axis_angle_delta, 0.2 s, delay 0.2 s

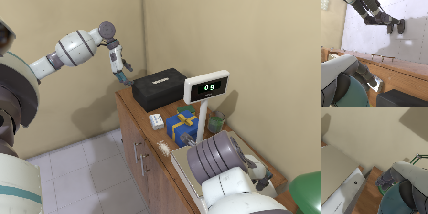R 537 -205 1101, 0 0 -100, 100 0 0, 119, tips 21 -14 152, 30 130 154, 6 130 155. L 543 615 1029, 60 5 -80, 44 82 37, 68, tips 21 -14 153, 30 -102 155, 6 -102 154. Camera 220 -412 1644, 35 71 -62, 89 -45 -1

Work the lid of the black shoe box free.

right position: 0.0 0.0 0.0
left position: 0.4 1.0 -1.0; rotation: 0.63 -0.23 -0.74 17.4; gripper: 6.8; thumb: 0.0 0.0 0.0; index: 0.0 0.0 0.0; middle: 0.0 0.0 0.0
